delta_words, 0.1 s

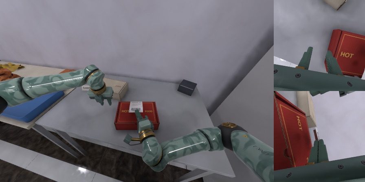R 1 406 300, -30 7 95, -2 -100 7, 0. L -180 400 363, 0 98 18, 100 0 0, 36. Base. Head 0 40. Camera 546, 0 65 76, 100 0 0

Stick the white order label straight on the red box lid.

R down 21 away 1 tipaway 0 open 1 L right 41 down 4 away 8 tipaway 0 B500500500
